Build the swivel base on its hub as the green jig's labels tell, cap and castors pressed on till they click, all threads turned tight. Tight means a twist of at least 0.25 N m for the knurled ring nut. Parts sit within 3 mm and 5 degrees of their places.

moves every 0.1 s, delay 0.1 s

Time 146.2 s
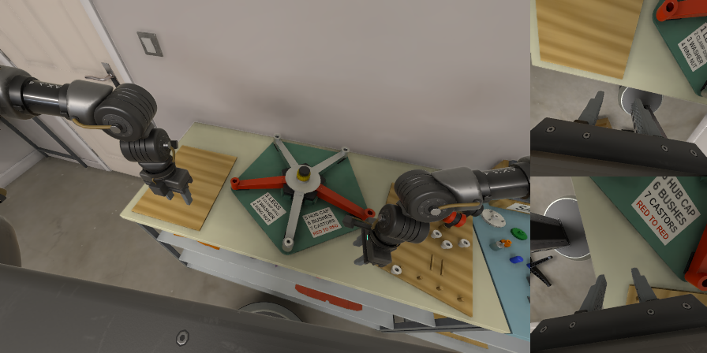C552 R575656298493600502525500597045e632555293 L437629330500600500596500473051e382537323 E509552

R570504483498516495500e547504441
R566507484498515495500e540506442
R550513487498511496500
R528517493499506497500
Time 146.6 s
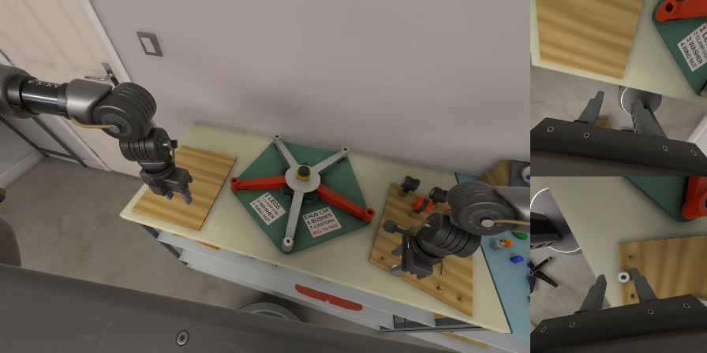C552 R599658293499600500543500590045e648557272 L437628330500600500596500473051e382536323 E509552

R510516499
R502510501500501499500
R499504501
hold
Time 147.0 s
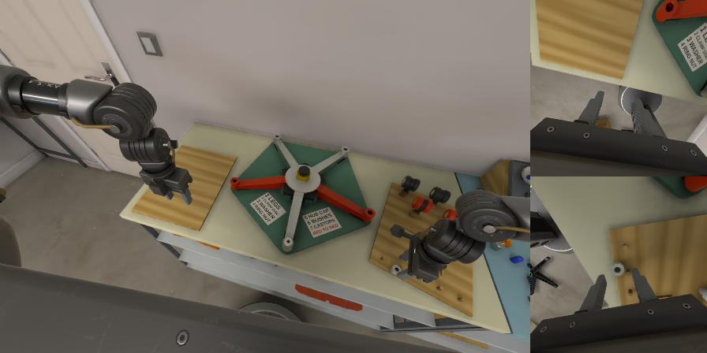C552 R602663292501600500545500589045e648559270 L437629330500600500596500473051e382536322 E509552

hold
hold
hold
hold
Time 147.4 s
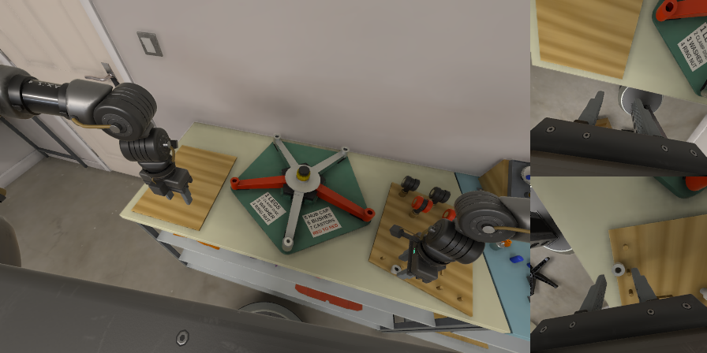C552 R602663292501600500545500589045e648559271 L437628330500600500596500473051e382536323 E509552

hold
R499507500
R499514500
R499518500
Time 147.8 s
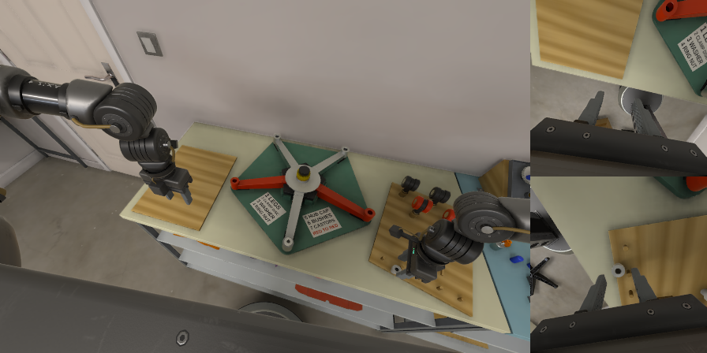C552 R602665292501600500545500589045e648561272 L437628330500600500596500473051e382536323 E509552

R500516500 L500500500
R500511500
hold
hold
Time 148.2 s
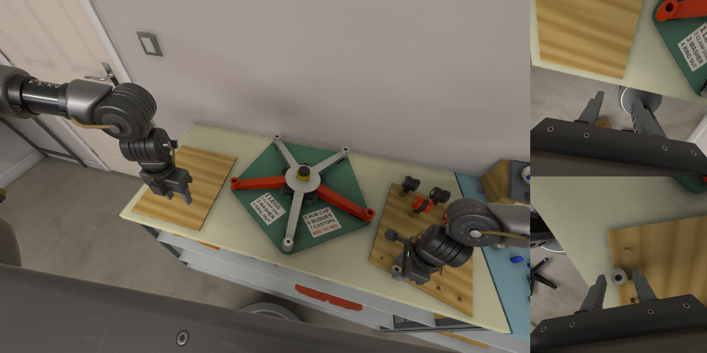C552 R602670292501600500545500589045e647564272 L437628330500600500596500473051e382536323 E509552

hold
R500500500500500501468
hold
R500500500
hold
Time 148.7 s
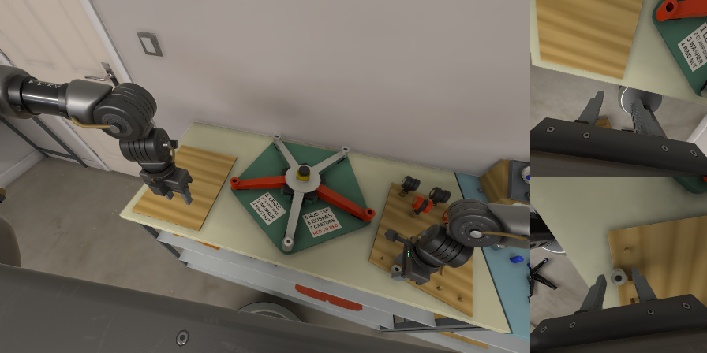C552 R602670292500600500545500589037e647564271 L437628330500600500596500473051e382536323 E509552

hold
hold
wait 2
R499489505
R497478513
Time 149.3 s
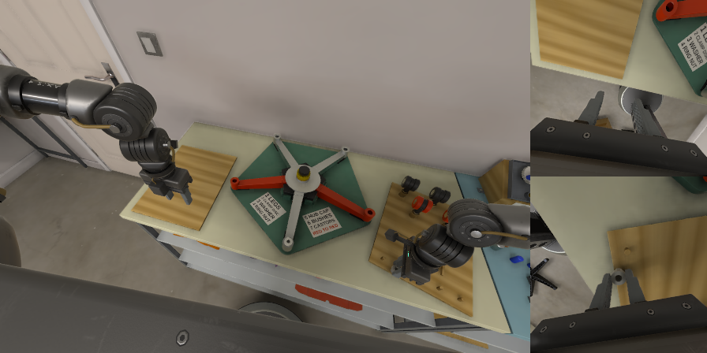C552 R602670292500600500545500589025e647563271 L437628330500600500596500473051e382536323 E509552

R494471530e491480519
R491471544e483479530
R489472556e479479535
R488473560e476482535
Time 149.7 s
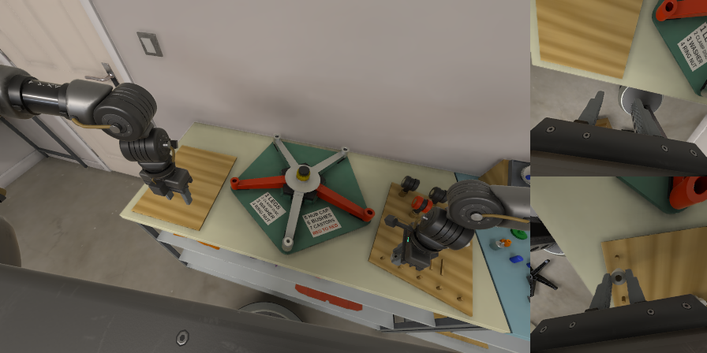C552 R599659304500600500545500589025e643556281 L437628330500600500596500473051e382536323 E509552

R488474562e474482535
R489477560e473484535
R489484557
R490491551
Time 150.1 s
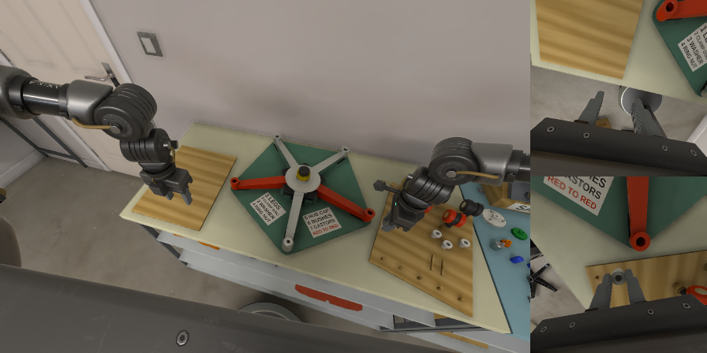C552 R595650327499600500545501589025e632549293 L437628330500600500596500473051e382536323 E509552

R493504533
R497511515
R500512502
hold
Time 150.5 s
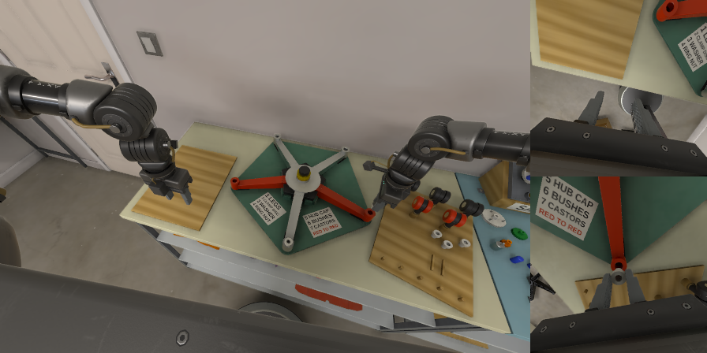C552 R592652338500600500545501589025e627552298 L437629329500600500596500473051e382536322 E509552

hold
hold
hold
hold
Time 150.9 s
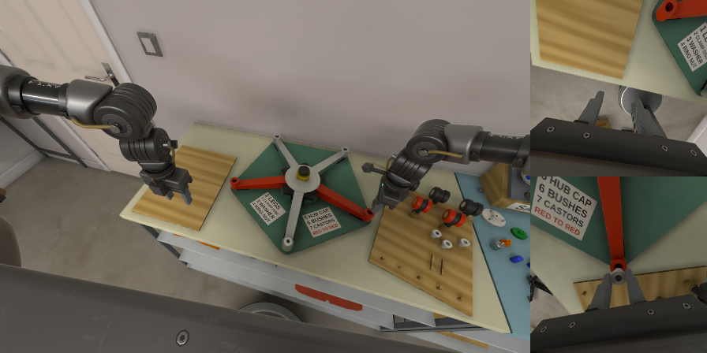C552 R592652338500600500545500589025e627552298 L437628330500600500596500473051e382536323 E509552

hold
hold
R500508499
R500516500
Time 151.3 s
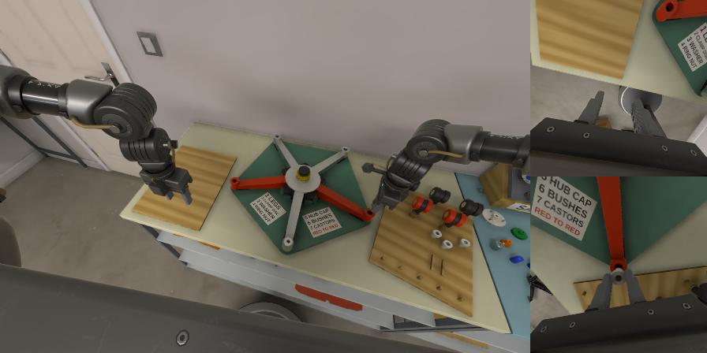C552 R592652338500600500545500589025e627553298 L437628330500600500596500473051e382536323 E509552

R500520500
R500517500
R500514499
R500515499
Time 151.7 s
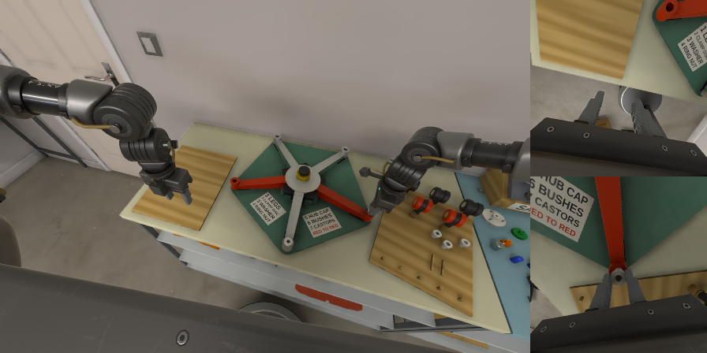C552 R592659338500600500545500589025e626557298 L437629330500600500596500473051e382536323 E509552

R500516500
R500517500
R500514500
hold
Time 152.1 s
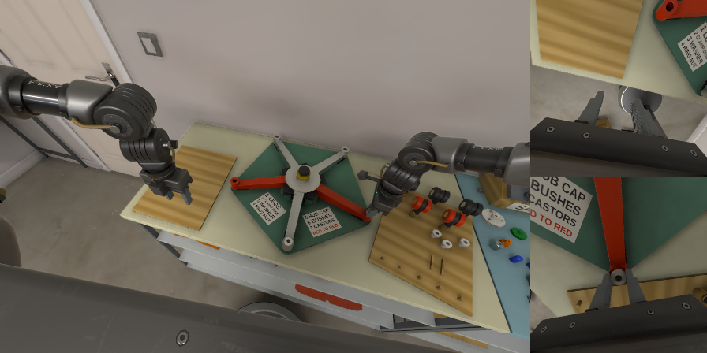C552 R593662338500600500545500589025e625559300 L437629330500600500596500473051e382537323 E509552

R501506500
R501501500e499496502
R501500500e499495502
Re500497500
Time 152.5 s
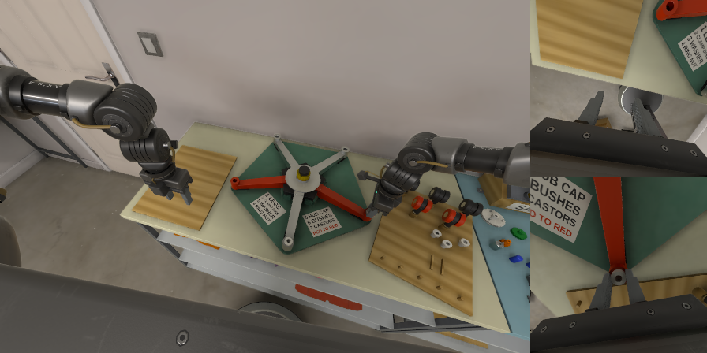C552 R592661338500600500545500589025e625557299 L437628330500600500596500473051e382536323 E509552

hold
R500499500
hold
R500500500500500499517
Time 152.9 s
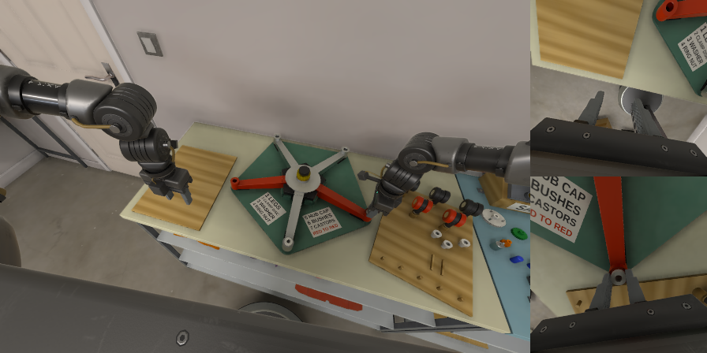C552 R592662338500600500545500589025e625558299 L437629330500600500596500473051e382536323 E509552

hold
hold
hold
hold
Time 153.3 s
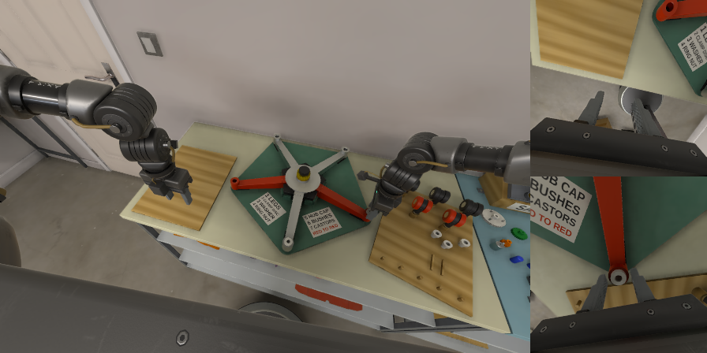C552 R592662338500600500545500589042e625558299 L437629330500600500596500473051e382536323 E509552

hold
R500493499
R500482499
R500466500
R500454501
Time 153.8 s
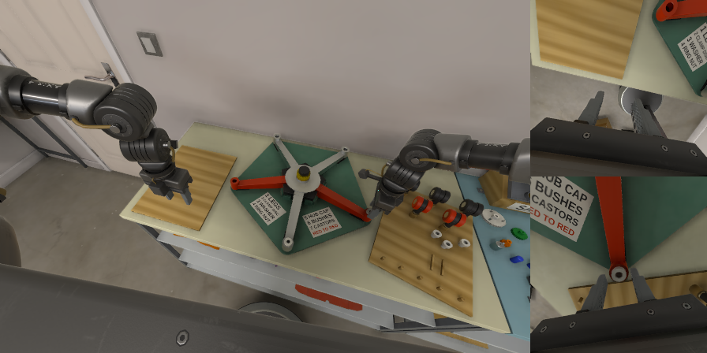C552 R592656338500600500545500589042e626554298 L437629330500600500596500473051e382536323 E509552

R500455500
R500467499
R500483499
R500493500
